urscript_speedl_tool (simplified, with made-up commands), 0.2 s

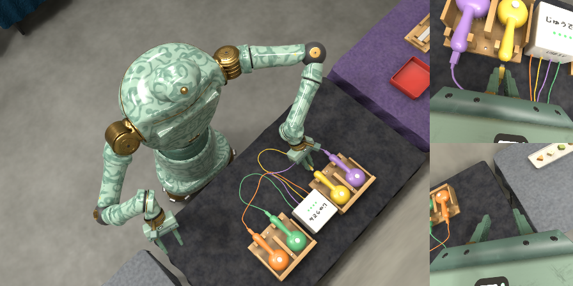R -225 1325 122, 34 72 -60, -88 1 -48, 50. L 302 1467 450, 42 80 -43, -72 -1 -70, 12. Base. Camera 1518, -5 93 35, 100 6 0

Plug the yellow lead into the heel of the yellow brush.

right: speedl(in_tool([0.000, 0.000, 0.000, 0.00, 0.00, 0.00]), a=5)
right: rq_move(140)
left: speedl(in_tool([0.007, 0.002, 0.004, 0.00, 0.00, 0.00]), a=5)
left: rq_move(255)
set_base([0.000, 0.000, 0.00])
